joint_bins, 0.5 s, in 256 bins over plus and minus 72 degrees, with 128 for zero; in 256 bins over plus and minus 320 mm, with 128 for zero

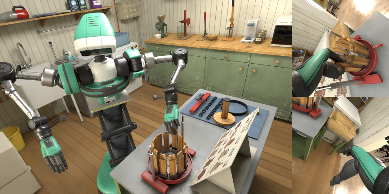R joints 25 116 -48 135 -119 20 -141, 367 -346 136, 0 -1 -100, 96 26 0, 96, tips 15 -12 123, 21 105 125, 4 106 125, -12 107 122, -28 104 102. L joints 108 72 -111 120 66 -41 3, 506 220 181, 27 20 -94, -64 77 -2, 9, tips 15 -34 124, 24 -58 126, 6 -59 125, -10 -43 56, -22 -42 51. Torso joints 258. Base. Camera 1110 -140 808, -81 30 -50, 41 91 -10

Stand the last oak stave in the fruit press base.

128 128 128 128 128 128 128 255 128 128 128 128 128 128 128 128 128 128 128 128 128 128 128 128 130 128 129 133 131 124 0 128 128 128 128 128 128 128 128 128 128 128 128 128 128 128 128 128 128 128
